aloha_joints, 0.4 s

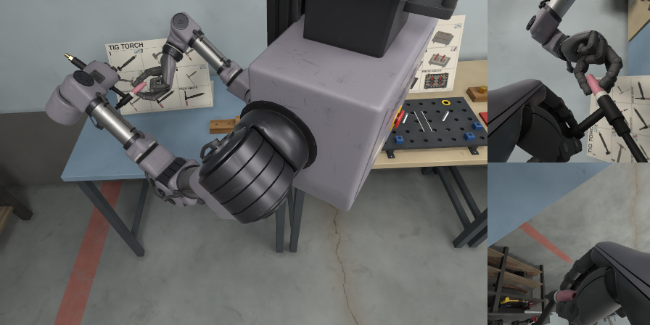R joints 37 -6 88 54 -104 163, 623 -27 1214, 48 88 -4, -50 23 -84, 13, tips 15 32 124, 22 60 125, 5 60 125, -12 43 56, -28 40 51. L joints 39 -8 90 51 -79 -91, 678 29 1250, 70 -37 -61, 17 92 -36, 14, tips 16 -31 124, 22 -61 126, 5 -60 126, -12 -59 122, -30 -55 109. Torso joints 642. Base. Camera -118 420 1803, 40 -49 -78, -83 -56 -7
[0.672, -0.147, 1.568, 0.894, -1.378, -1.597, 0.15, 0.016, -0.031, 0.124, 0.022, -0.061, 0.126, 0.005, -0.060, 0.126, -0.012, -0.059, 0.122, -0.030, -0.055, 0.109, 0.645, -0.100, 1.538, 0.950, -1.811, 2.853, 0.14, 0.015, 0.032, 0.124, 0.022, 0.060, 0.125, 0.005, 0.060, 0.125, -0.012, 0.043, 0.056, -0.028, 0.040, 0.051, 0.642, 0.000, 0.000, 0.000]

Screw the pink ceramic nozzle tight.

[0.673, -0.146, 1.569, 0.896, -1.380, -1.595, 0.00, 0.021, -0.069, 0.105, 0.020, -0.039, 0.116, 0.005, -0.048, 0.119, -0.013, -0.056, 0.120, -0.030, -0.055, 0.109, 0.638, -0.108, 1.551, 0.910, -1.801, 2.743, 0.16, 0.015, 0.031, 0.124, 0.022, 0.061, 0.125, 0.005, 0.061, 0.125, -0.012, 0.043, 0.056, -0.027, 0.039, 0.051, 0.642, 0.000, 0.000, -0.001]
